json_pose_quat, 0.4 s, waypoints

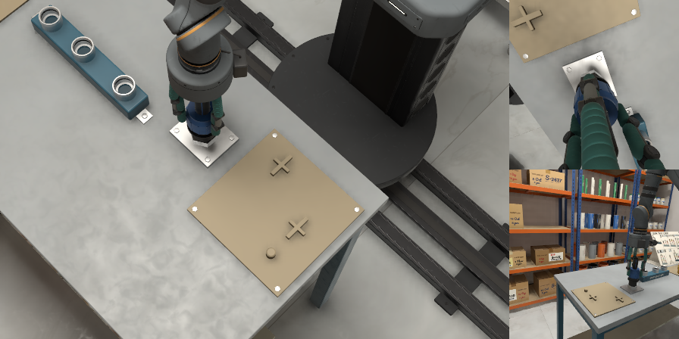R 470 -28 97, 0 0 -100, 93 37 0, 56. Camera 882 445 1404, -28 -24 -93, -70 71 3
{"arm": {"position": [0.470, -0.028, 0.097], "rotation": [0.000, -0.560, -0.829, 0.000], "gripper": 0.056}}

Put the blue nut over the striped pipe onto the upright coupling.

{"arm": {"position": [0.470, -0.028, 0.091], "rotation": [0.001, -0.560, -0.828, -0.001], "gripper": 0.051}}
